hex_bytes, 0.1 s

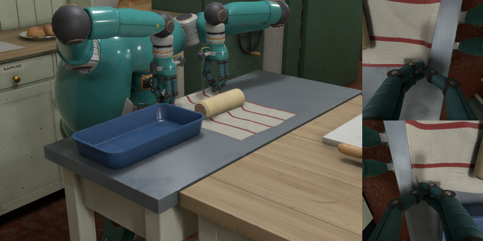R -59 497 1434, 0 100 0, 72 0 -70, 0, tips 0 -1 144, 12 -1 146, -12 0 146. L 104 495 1598, 1 100 0, -71 0 70, 0, tips 0 6 145, 12 -4 147, -12 -3 147. Base. Camera 521, -1 36 93, 100 2 0

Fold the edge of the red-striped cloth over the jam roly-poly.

80085A759800800800FFF8008008008008008008008008007FB7AA74D800800800FFF800800800800800800800800800800800800
